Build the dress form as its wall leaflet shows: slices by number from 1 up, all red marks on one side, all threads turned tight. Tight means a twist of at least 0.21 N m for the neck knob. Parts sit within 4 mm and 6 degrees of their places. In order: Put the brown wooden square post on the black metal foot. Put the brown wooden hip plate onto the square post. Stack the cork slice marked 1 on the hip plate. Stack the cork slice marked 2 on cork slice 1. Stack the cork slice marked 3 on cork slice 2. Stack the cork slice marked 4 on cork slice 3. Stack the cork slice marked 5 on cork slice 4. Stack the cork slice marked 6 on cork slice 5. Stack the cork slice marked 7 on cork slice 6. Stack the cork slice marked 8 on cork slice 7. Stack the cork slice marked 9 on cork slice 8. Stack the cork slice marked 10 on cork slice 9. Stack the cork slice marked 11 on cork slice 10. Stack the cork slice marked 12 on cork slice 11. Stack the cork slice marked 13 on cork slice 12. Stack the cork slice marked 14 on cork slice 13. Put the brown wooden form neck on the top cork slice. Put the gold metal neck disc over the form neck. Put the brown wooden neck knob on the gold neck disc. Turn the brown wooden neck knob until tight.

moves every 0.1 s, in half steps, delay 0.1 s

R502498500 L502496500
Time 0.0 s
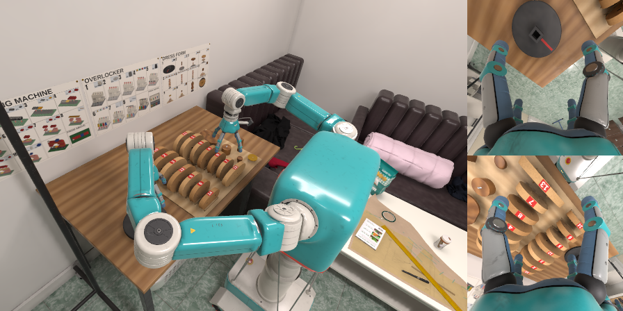C540 R515665468500600501442501419126t500427623i572500623m500572623r428500623e572622509 L448668391500600501558500581126t500573623i573500623m500427623r427500623e474625323

B497500497
B489500490
L504496497 B479500480
B468500470
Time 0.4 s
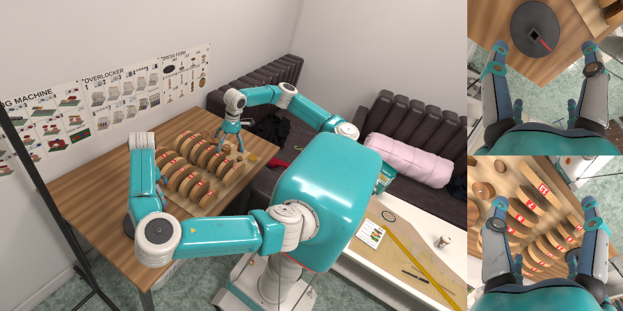C540 R517665468500600501441501419126t500427623i572500623m500572623r428500623e575622508 L450668391500600500559500581126t500573623i573500623m500427623r427500623e475625323

R506494497 B459500460
L504496499 B451500451
L502498502 B444499442
B439499435
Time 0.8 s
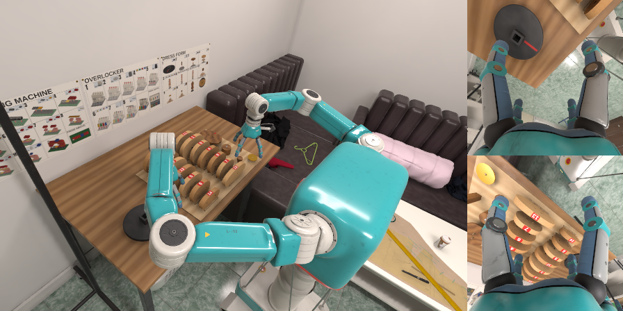C540 R541665462500600501433501426126t500427623i572500623m500572623r428500623e599622498 L466668393500600500567499574126t500573623i573500623m500427623r427500623e482625323

R504496497 L502496498 B436499426
B435499420
L500498502 B435499416
R500498500 B437498417
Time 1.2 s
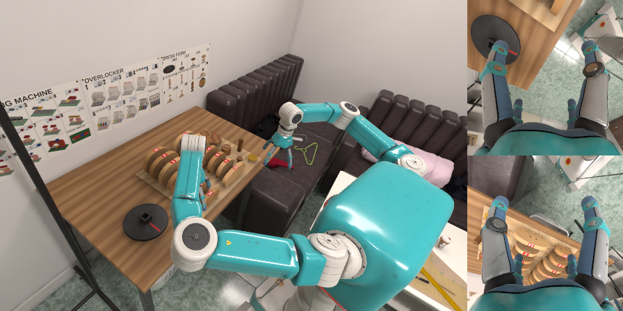C540 R573665450500600501422501437126t500427623i572500623m500572623r428500623e635622478 L488668394500600500578500563126t500573623i573500623m500427623r427500623e493625322

B442497420
B449496425
B457495431
B465494437
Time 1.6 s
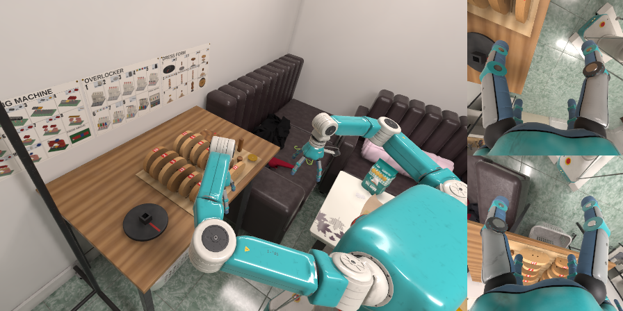C540 R598664439500600501415500448126t500427623i572500623m500572623r428500623e667622454 L507668394500600501585500552126t500573623i573500623m500427623r427500623e503625322

B475493446
R498498500 L498498498 B487492456
R496500503 B496491468
B500491488
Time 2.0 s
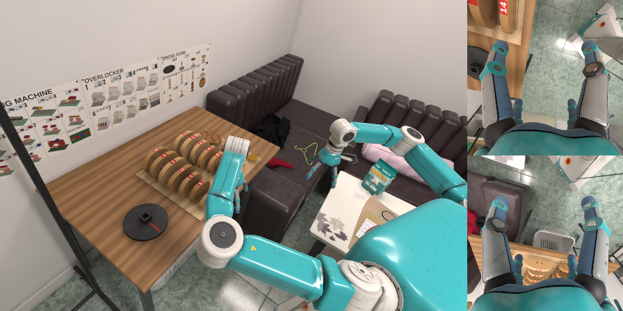C540 R614664433500600501410501457126t500427623i572500623m500572623r428500623e683622441 L518668398500600501590500543126t500573623i573500623m500427623r427500623e508625325

R495498497 L497498494 B502491508
B502491523
B502491538
L499498496 B502492546
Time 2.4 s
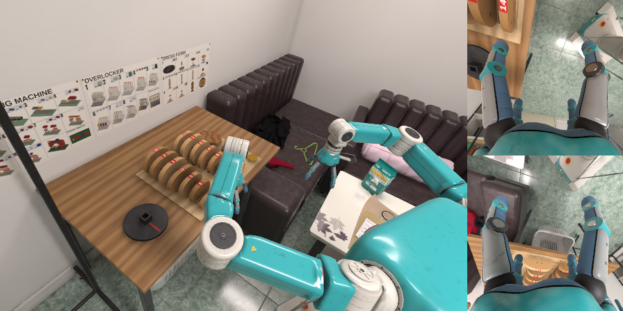C540 R610665432500600501411501454126t500427623i572500623m500572623r428500623e682622441 L516668393500600500589500546126t500573623i573500623m500427623r427500623e508625323

B502493553
B502495558
R500498498 B502497561
L500498498 B503499568
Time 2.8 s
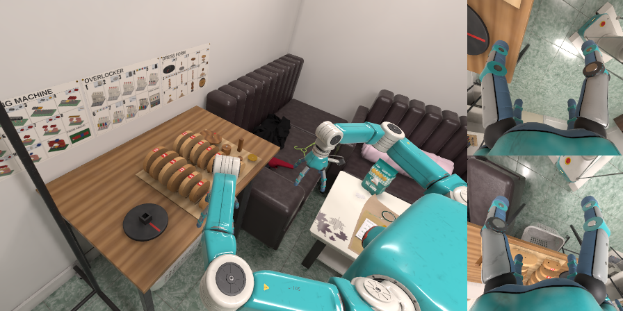C540 R596665424500600501420501441126t500427623i572500623m500572623r428500623e666622445 L509668371500600501580500559126t500573623i573500623m500427623r427500623e512625302

R498498498 B503501572
B503504576
B502506577
B502509577
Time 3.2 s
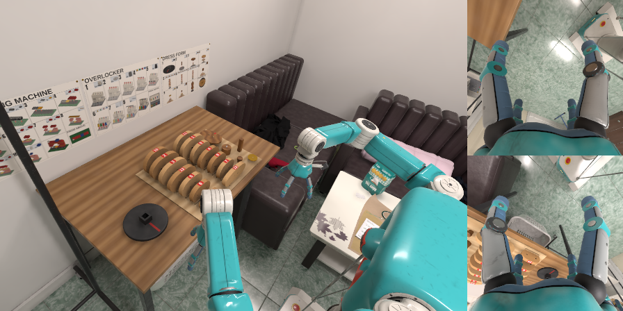C540 R579665413500600501433501426126t500427623i572500623m500572623r428500623e641622447 L505668344500600501567500574126t500573623i573500623m500427623r427500623e522625273

B502512577
L500498498 B502515573
B501518568
B501521563
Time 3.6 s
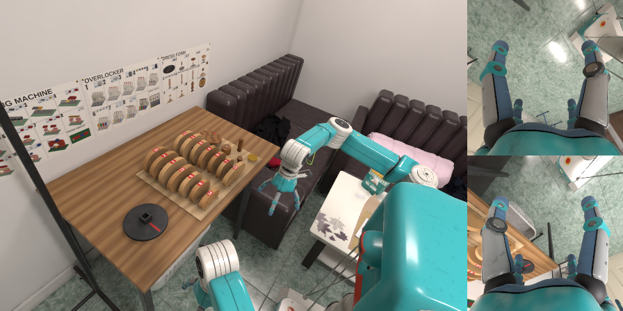C540 R560665392500600501456501410126t500427623i572500623m500572623r428500623e613622443 L507668305500600501544499590126t500573623i573500623m500427623r427500623e541625245

B501524561
B501526557
L500498500 B501528553
B502530552
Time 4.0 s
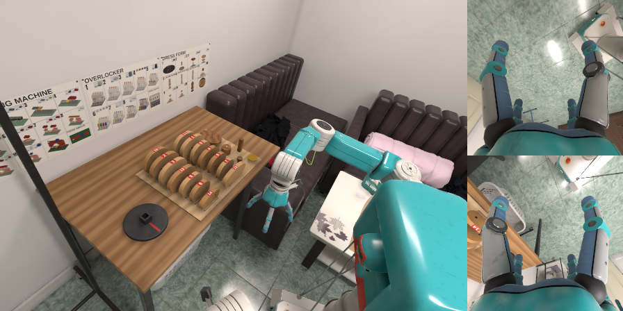C540 R551665377500600501471501404126t500427623i572500623m500572623r428500623e594622436 L514668283500600501529499596126t500573623i573500623m500427623r427500623e558625229

R502496498 B504532546
B505534532
L498498502 B505535514
R501498506 B504536503
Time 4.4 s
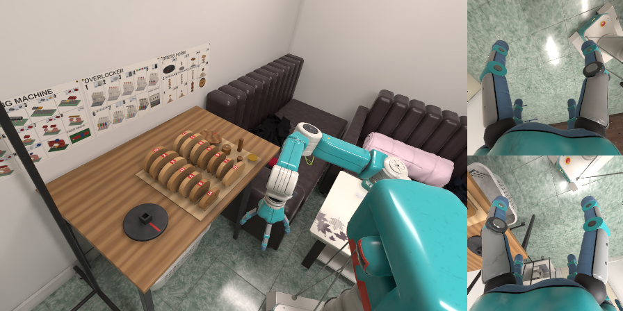C540 R546665364500600501484501401126t500427623i572500623m500572623r428500623e579622427 L521668266500600501516499599126t500573623i573500623m500427623r427500623e575625217

L502496502
hold
hold
hold
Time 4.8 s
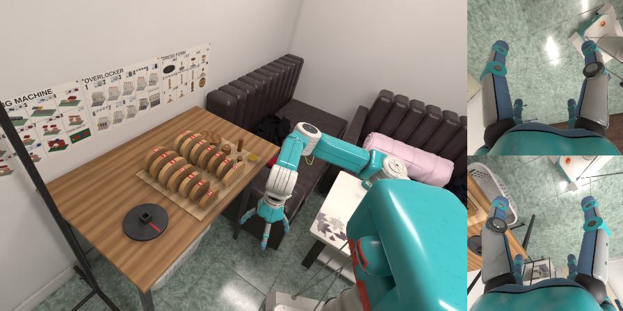C540 R546665365499600501484501401126t500427623i572500623m500572623r428500623e579622428 L521668266500600501516499599126t500573623i573500623m500427623r427500623e575625217

hold
B500500500
B504500499
B513500496
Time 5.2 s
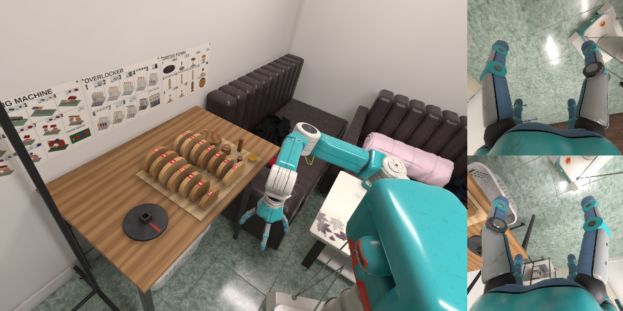C540 R546665364500600501485501401126t500427623i572500623m500572623r428500623e579622427 L522668266500600500515500599126t500573623i573500623m500427623r427500623e575625217

B522500491
B530500487
B538499483
B545499479
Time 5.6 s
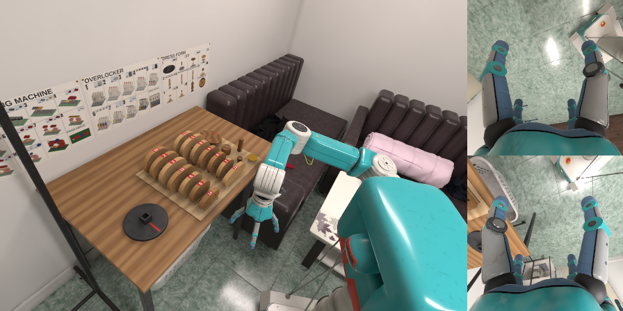C540 R535665365499600501485501401126t500427623i572500623m500572623r428500623e570622428 L512668267500600501515500599126t500573623i573500623m500427623r427500623e568625218

R500498502 L500498502 B552498478
B557497477
B562496479
B566495483
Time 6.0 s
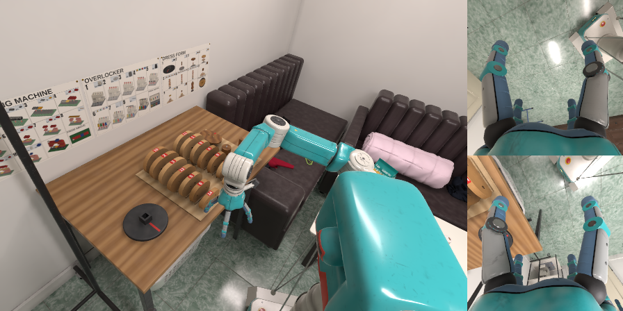C540 R514665374499600501481501402126t500427623i572500623m500572623r428500623e552622434 L485668276500600501519500598126t500573623i573500623m500427623r427500623e541625224

R500498498 L500498498 B568494486
B569494491
B568494497
B566494500
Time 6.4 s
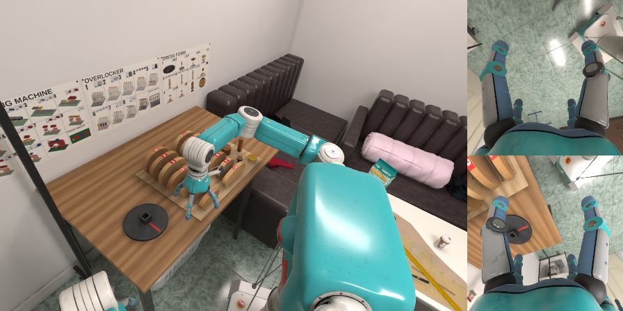C540 R486665387500600501474501403126t500427623i572500623m500572623r428500623e529622444 L451668291500600500526500597126t500573623i573500623m500427623r427500623e504625236

B564494502
B560494507
B554494511
B548495513
